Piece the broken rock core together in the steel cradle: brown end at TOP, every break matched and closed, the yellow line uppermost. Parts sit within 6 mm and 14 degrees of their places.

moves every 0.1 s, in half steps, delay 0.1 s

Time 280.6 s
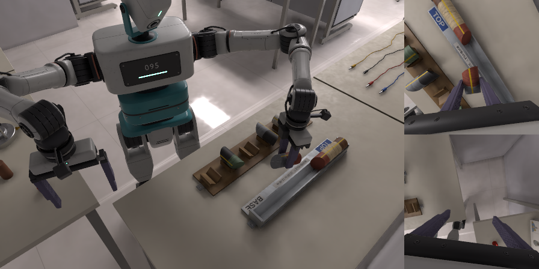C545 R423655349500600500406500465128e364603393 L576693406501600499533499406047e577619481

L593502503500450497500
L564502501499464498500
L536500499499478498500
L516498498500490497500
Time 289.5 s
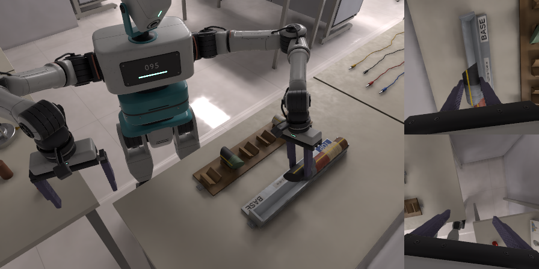C545 R424655349500600500406500465128e364603393 L579692394520596479440529574047e577619482

hold
L500504500
L502518499
L502534499
L500546500
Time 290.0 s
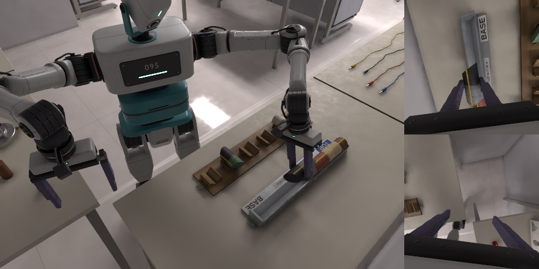C545 R424655350500600500406500465128e364603393 L580694394520596479440529574047e577620482

L500546500
L500538500
L498526501
L498514501
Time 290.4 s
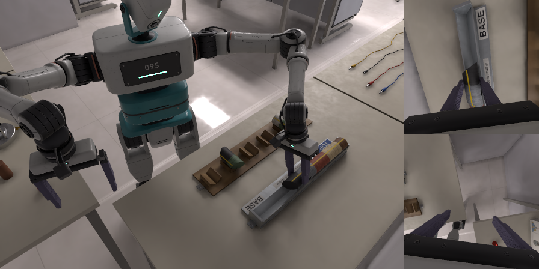C545 R424655349500600500406500465128e364603393 L580704394520596479440529574047e578623481

L501506502
L503502505
L505500507
L505500507
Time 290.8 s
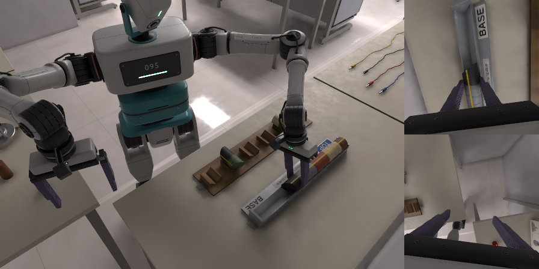C545 R423655349500600500406500465128e364603393 L580706394519596478439529574047e578624481

hold
hold
L503504505502500499510
L505504507502500499508
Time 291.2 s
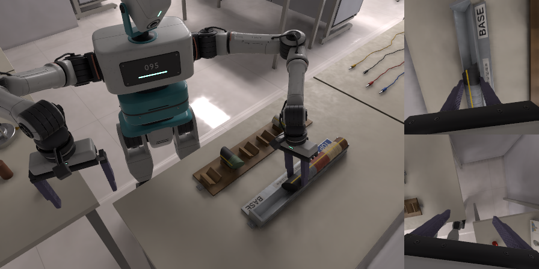C545 R423655349500600500406500465128e364603393 L580706394519596478440529574047e578624482

hold
L505502507503500500500
hold
L500502500
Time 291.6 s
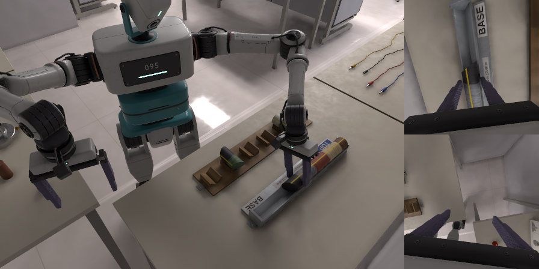C545 R424655350500600500406500465128e364603393 L581706395519596478440529574055e578625482

L500500500
L498490501
L497474502
L493454505500498500500e500478510
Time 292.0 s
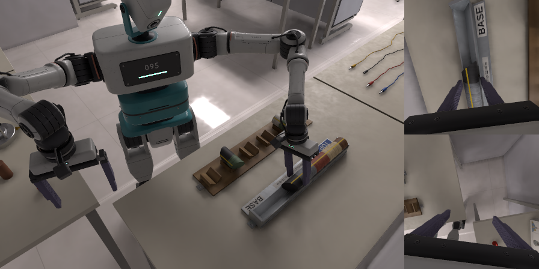C545 R424655350500600500406500465128e364603393 L581704395519596479440529574055e578624483

L489442508500494500500
L475446510498474497500
L459462514497454495507
L436478521495442493500
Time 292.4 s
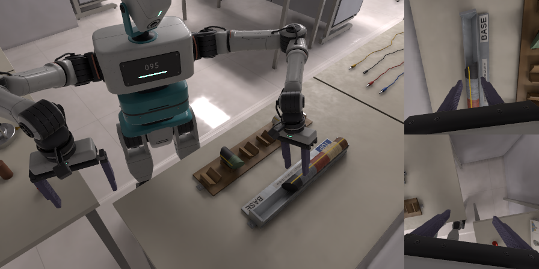C545 R424655350500600500406500465128e364603393 L576694397523595480430531565055e578620484

L417486524497436492500
L405492528497434492500e470472433
L399494530497434492500
L397496531499434491500
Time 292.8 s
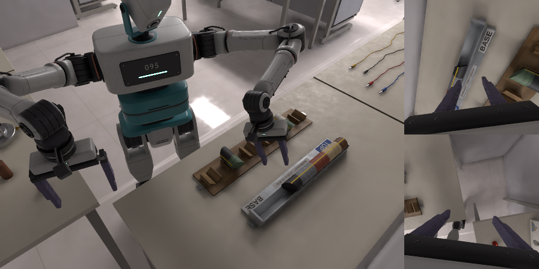C545 R423655350500600500406500465128e365603393 L555690404537593493409538518062e571613469

L397498531500434493500
L397502531501434492500
L399504530501434492500
L406506527503436493500e435496433
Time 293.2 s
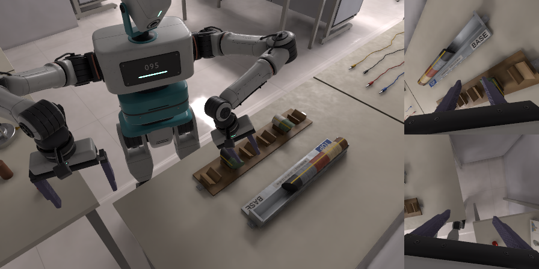C545 R424655350500600500406500465128e365603393 L535690410542590511413543478062e561612455

L421506524504440495500e436482447
L446504516502454496500e451484466
L467504509500472497500
L485502503500486500500
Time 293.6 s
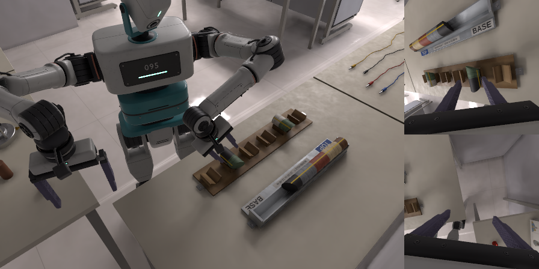C545 R423655350500600500406500465128e364603393 L519692415538588529431548446062e547610442

hold
L500500500
hold
L501502502
L505512504
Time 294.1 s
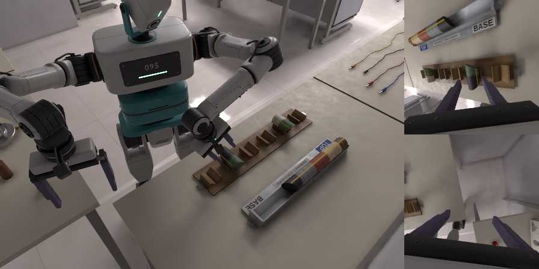C545 R423655350500600500406500465128e365603393 L518692415537588530431548445062e547610442

L507524507
L511538509
L515546511
L515542511
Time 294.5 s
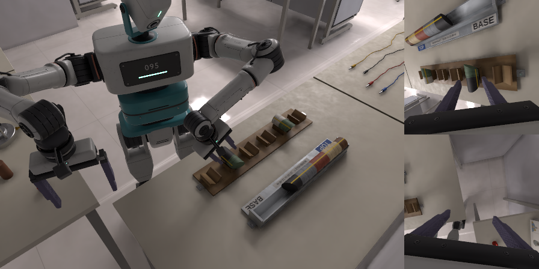C545 R423655350500600500406500465128e364603393 L520698417537588530431548445062e549614442

L512534511
L509522506498500501500
L506512505498500501479
L504506502
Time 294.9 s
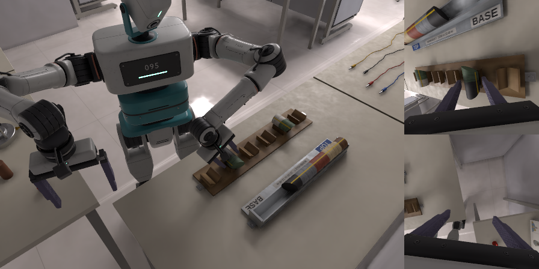C545 R423655350500600500406500465128e364603393 L523704419537588530431547445062e551616443

hold
hold
hold
hold
